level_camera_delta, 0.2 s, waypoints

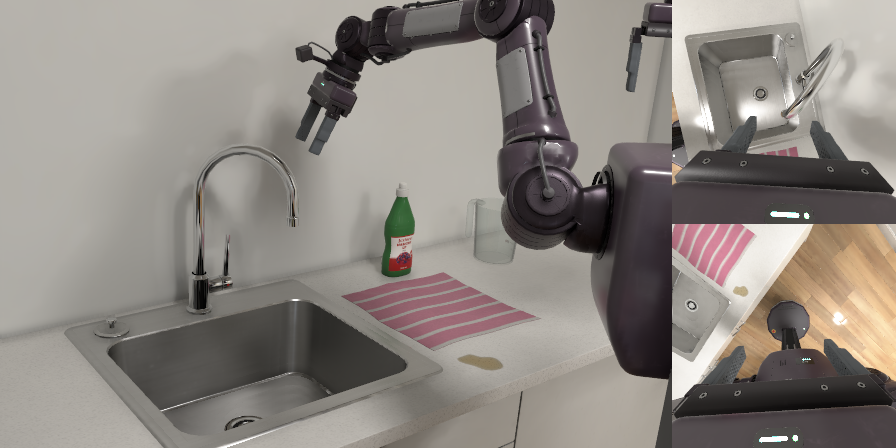R 523 151 1225, 0 100 0, 99 0 -15, 110. L -34 317 1474, -39 92 -5, -33 -9 94, 75. Camera 1607, 2 31 95, 100 -5 0

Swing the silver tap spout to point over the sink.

R500500500500500500500 L464541510494532510500
